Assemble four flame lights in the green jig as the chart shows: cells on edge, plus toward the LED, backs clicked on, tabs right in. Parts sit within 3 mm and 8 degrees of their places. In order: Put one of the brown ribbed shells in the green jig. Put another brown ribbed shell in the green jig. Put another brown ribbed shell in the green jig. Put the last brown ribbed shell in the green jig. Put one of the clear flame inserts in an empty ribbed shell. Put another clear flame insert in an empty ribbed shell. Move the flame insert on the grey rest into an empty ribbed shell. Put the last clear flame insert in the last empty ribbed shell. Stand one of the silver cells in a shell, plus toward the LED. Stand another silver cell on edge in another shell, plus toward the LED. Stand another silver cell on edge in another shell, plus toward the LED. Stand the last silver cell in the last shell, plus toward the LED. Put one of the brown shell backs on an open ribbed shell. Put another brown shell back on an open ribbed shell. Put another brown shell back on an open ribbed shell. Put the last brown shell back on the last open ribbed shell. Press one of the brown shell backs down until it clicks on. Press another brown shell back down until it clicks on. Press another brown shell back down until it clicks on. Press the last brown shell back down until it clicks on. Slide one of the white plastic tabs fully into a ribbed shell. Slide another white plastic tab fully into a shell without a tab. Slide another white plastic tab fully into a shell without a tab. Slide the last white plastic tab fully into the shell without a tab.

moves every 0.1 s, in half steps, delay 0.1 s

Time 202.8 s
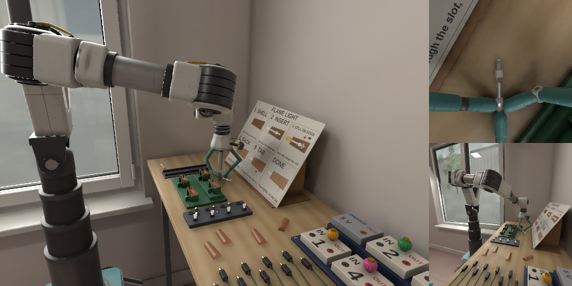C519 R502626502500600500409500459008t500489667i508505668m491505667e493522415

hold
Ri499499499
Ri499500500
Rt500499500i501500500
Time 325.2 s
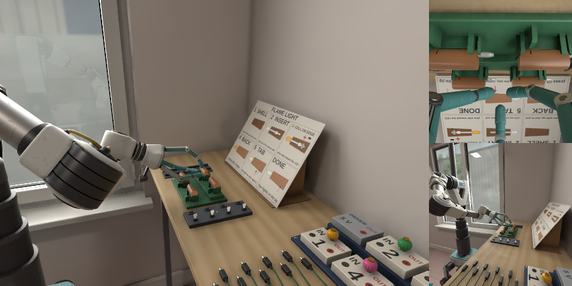C519 R482601477584544533489455589020t500484700i514508700m486508700e438552367

R498480456455478482500e515452464
R496480442442470475500e516440452
R497482432430464471500e515430444
R496486426425462469500e509432442
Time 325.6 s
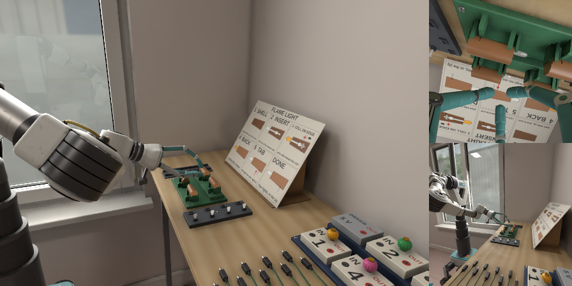C519 R482598469584543533472483594020t500484700i514508700m486508700e440546362

R494492424423460470500e504432441
R494496424423460470500e500436441
R496498424421462470500e490450437
R496498424421462470500e472474427
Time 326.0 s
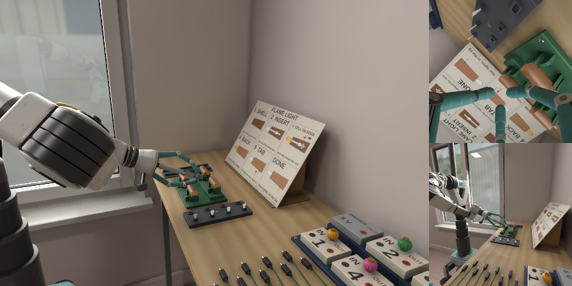C519 R481597456584543533452532582020t500484700i514508700m486508700e441534352

R496498424421462470500e459486419
R496502424423460470500e453488417
R496508426423460470500e452488424
R495520428425462469500e451494432
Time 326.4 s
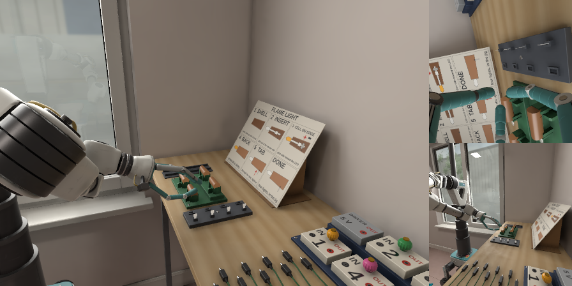C519 R481597442584543533446572544020t500484700i514508700m486508700e435530340

R495534432430464471500e450504440
R496546438436468472500e460504453
R497548450449474478500e467508466
R497540464462480485500e473510475
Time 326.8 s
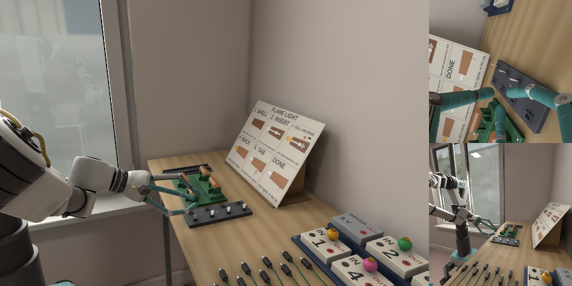C519 R481604430585542533455590500020t500484700i514508700m486508700e428530329

R497524480477488491500
hold
hold
hold
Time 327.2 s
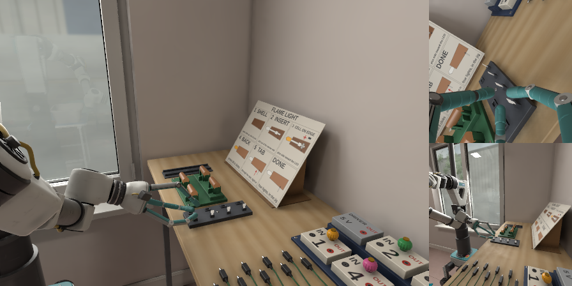C519 R480608427584542533461591484020t500484700i514508700m486508700e424532326

R498510500
R498520500
R498518500
hold
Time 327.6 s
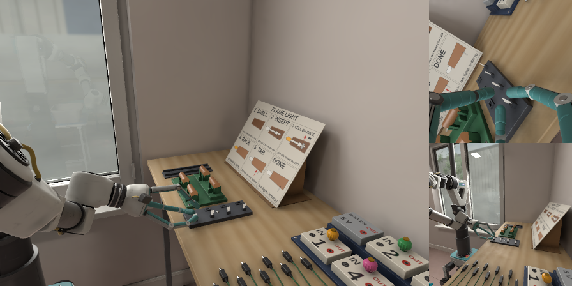C519 R481611427584542533461591484020t500484700i514508700m486508700e424533327

hold
hold
Rt500503500i498499500m503499500
Ri496498499m504498499
Rm504498499
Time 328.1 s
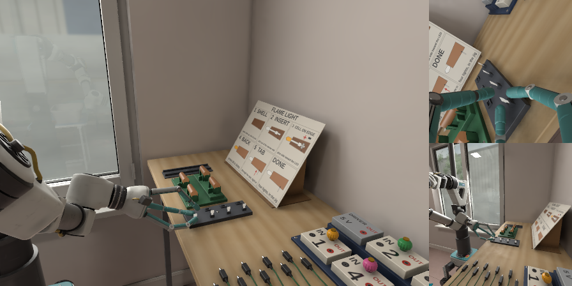C519 R481611427584542533461591484019t500484700i514508700m486508700e425533327

Ri496498499m504498499
Ri496498499m504498499
Ri496498499m504498499
Ri497498499m504497499
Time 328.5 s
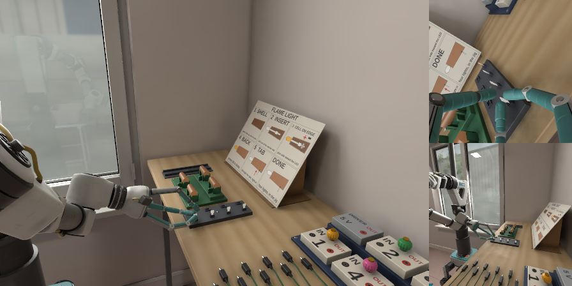C519 R481611427584542533461591484010t500486700i509505698m492505699e425533327

Ri497498499m504498499
Ri497498499m504498499
Ri497498499m504498499
Ri496498499
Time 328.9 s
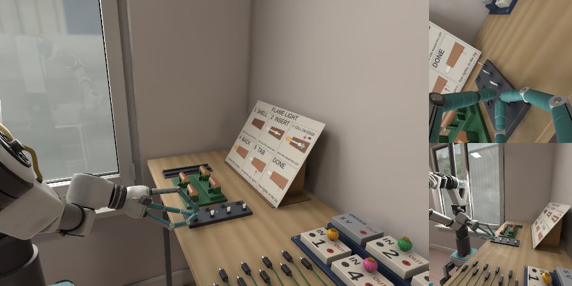C519 R481611427584542533461591484005t500486700i506503698m495503698e425533327

Rm504499498
Ri495500498m505499498
R498494502500502500500m504500499
R498478502504502501500i496500499m503500499
